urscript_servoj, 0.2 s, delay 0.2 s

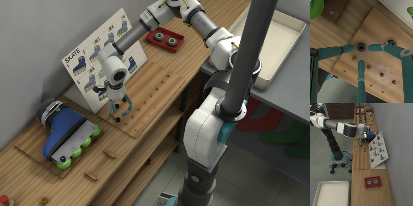R joints 93 33 -123 97 -91 59 -30, 466 -101 57, 0 0 -100, 7 -100 0, 34, tips 0 -24 200, 20 12 200, -20 12 200. Torso joints 444. Base. Camera -177 689 1487, 30 -52 -80, -84 -55 4
servoj([1.6281, 0.5686, -2.1392, 1.6934, -1.5959, 1.0305, -0.5203])
rq_move(206)
set_thumb([0.000, -0.024, 0.200])
set_index([0.020, 0.012, 0.200])
set_middle([-0.020, 0.012, 0.200])
set_torso([0.444])
set_base([0.000, 0.000, 0.0000])

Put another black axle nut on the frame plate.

servoj([1.6077, 0.5598, -2.1461, 1.6819, -1.6192, 1.0123, -0.5860])
set_thumb([0.000, -0.023, 0.200])
set_index([0.020, 0.011, 0.200])
set_base([0.000, 0.000, -0.0001])
